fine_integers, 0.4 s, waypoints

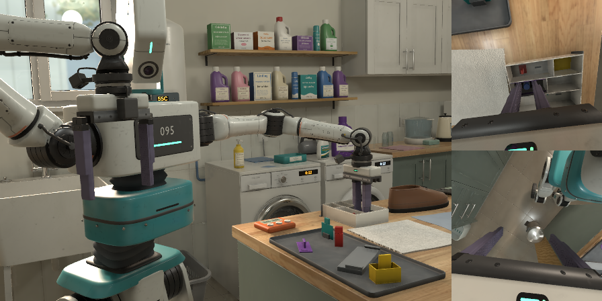R 269 -258 1132, 0 0 -100, 0 100 0, 128. L 416 625 887, 0 1 -100, -88 48 0, 28. Base. Camera 893 -782 1279, -58 80 -11, 81 58 -4
26879,-25770,113194,5,31412,25,12800,41634,62520,88696,-16023,26964,70,2792,0,0,0

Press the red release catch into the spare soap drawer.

26817,-25865,113204,5,31411,24,12800,41642,62203,93596,-15943,27105,-60,2792,43,-7,-9
